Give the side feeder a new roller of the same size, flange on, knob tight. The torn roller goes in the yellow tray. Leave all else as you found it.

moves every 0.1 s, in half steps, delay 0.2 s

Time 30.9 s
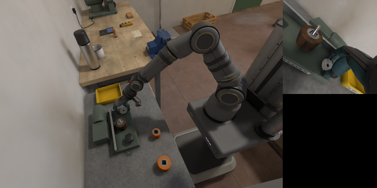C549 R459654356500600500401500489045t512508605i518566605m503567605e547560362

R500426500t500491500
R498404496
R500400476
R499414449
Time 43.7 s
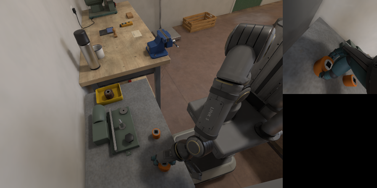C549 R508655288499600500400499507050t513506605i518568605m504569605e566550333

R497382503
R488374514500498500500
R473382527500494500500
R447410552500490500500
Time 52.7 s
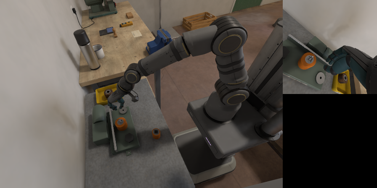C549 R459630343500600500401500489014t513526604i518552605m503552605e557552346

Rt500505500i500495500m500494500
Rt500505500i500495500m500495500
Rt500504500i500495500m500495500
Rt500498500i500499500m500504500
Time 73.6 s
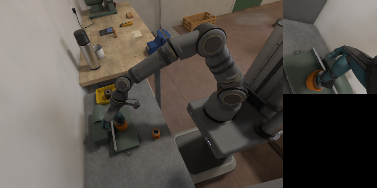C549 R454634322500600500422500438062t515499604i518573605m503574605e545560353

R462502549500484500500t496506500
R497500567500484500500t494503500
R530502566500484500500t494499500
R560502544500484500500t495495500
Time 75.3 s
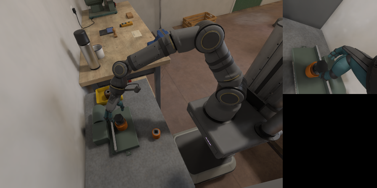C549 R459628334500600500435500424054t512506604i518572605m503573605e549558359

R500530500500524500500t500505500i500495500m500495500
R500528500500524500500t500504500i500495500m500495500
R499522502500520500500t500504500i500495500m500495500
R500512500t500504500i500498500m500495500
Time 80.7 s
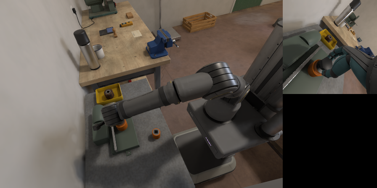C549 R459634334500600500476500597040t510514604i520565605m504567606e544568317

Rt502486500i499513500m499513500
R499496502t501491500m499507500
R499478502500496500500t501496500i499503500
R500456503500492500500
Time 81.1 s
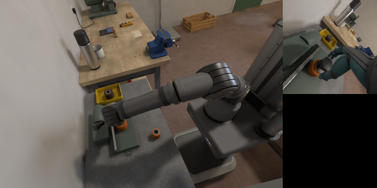C549 R459634334500600500476500597067t512500604i519579606m504580606e544568317

R512430505500480500500m500499499
R525418508500472500500
R549426514500464500500
R569444521500460500500
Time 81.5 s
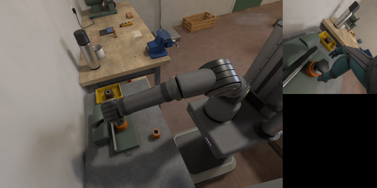C549 R461624334500600500466500594070t513498604i518580606m503580605e549562320

R585460524500458500500
R591466527501458498500
R592470525501458498500
R590472525500460497500
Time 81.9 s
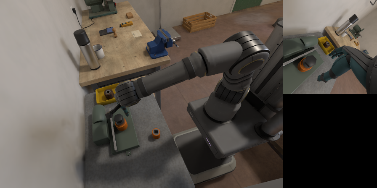C549 R472616337499600500446500584070t513498604i518580606m503580605e567550333

R577476522498466499500
R559480517498474499500
R532488509
R513494503501494498500
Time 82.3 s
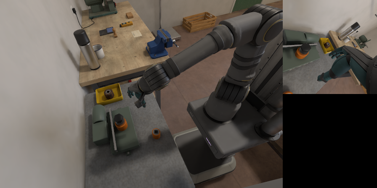C549 R488611342499600500428500570070t513498604i518580606m503580605e582547353

hold
hold
R499500502
hold
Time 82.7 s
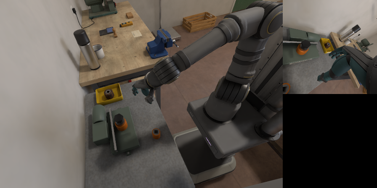C549 R491610342500600500425500566070t513498604i518580606m503580605e584548356

hold
hold
hold
hold
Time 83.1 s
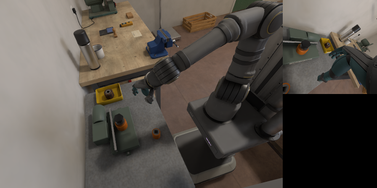C549 R491610342500600500425500566070t513498604i518580606m503580605e584548356

hold
hold
hold
hold
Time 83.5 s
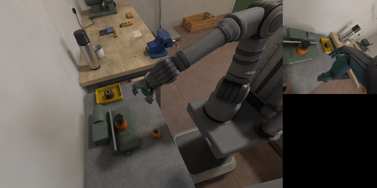C549 R491610342500600500425500566070t513498604i518580606m503580605e584548356

done
